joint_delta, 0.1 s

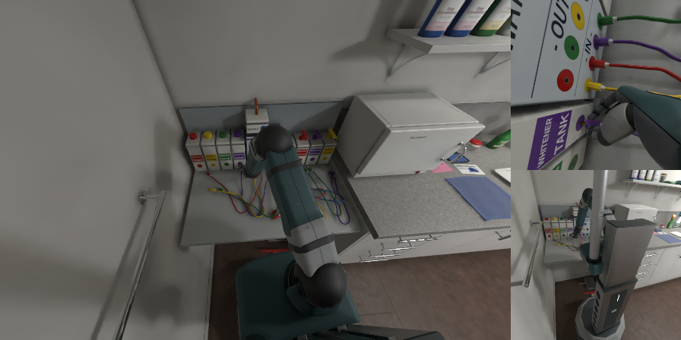R joints -10 54 102 -16 136, 700 131 899, 76 57 -33, 6 -56 -83, 0, tips 14 37 123, 22 60 125, 6 45 62. Torso joints 712. Base. Head -10 49. Camera 17 160 1661, 64 -11 -76, -17 -99 0

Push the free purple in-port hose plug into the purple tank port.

R500500496500499499t505525489i500470485m500500501 B500500500 E499500
